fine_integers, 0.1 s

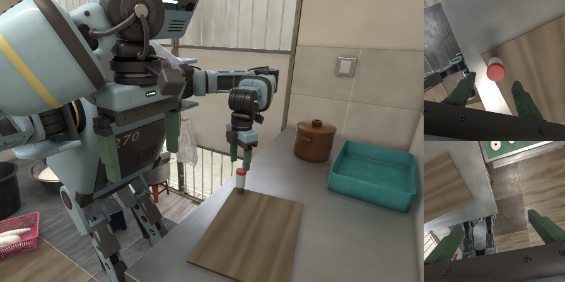R 432 -250 346, 0 0 -100, 0 -100 0, 110. L 365 188 129, 0 0 -100, 90 -45 0, 62. Base. Camera 734 -499 540, -53 75 -40, 82 58 1
43214,-24995,34637,-31406,-12,-38,11000,36511,18815,12901,26708,16539,32,6227,0,0,0

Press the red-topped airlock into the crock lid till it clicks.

43222,-24986,34622,-31407,-12,-33,11000,36706,19158,11752,26701,16549,25,6227,9,-6,-5
